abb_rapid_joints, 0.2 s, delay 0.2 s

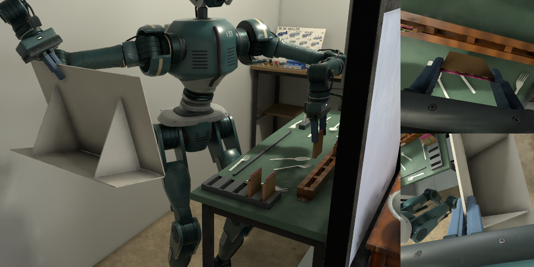R joints 118 107 -76 87 -64 115 -30, 259 -557 392, 37 46 -81, 48 -84 -26, 3. L joints 70 48 -75 107 72 -94 86, 459 216 140, 8 4 -100, 50 -87 0, 72. Torso joints 407. Base. Camera 1429 -716 623, -84 42 -34, 45 89 -1
T_ROB_R: MoveAbsJ [117.8,107.2,-75.6,86.7,-64.0,115.2,-29.5], vmax, fine, tool0;
T_ROB_R: g_MoveTo 2.9;
T_ROB_L: MoveAbsJ [69.9,47.8,-74.6,106.5,72.0,-93.6,86.2], vmax, fine, tool0;
T_ROB_L: g_MoveTo 71.8;
Set_torso [406.7];
Set_base [0.0,0.0,0.0];

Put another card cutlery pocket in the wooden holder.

T_ROB_R: MoveAbsJ [117.9,107.4,-75.6,86.7,-63.7,115.0,-29.6], vmax, fine, tool0;
T_ROB_R: g_MoveTo 0.0;
T_ROB_L: MoveAbsJ [66.7,53.8,-74.3,103.8,70.9,-88.8,78.3], vmax, fine, tool0;
T_ROB_L: g_MoveTo 66.8;
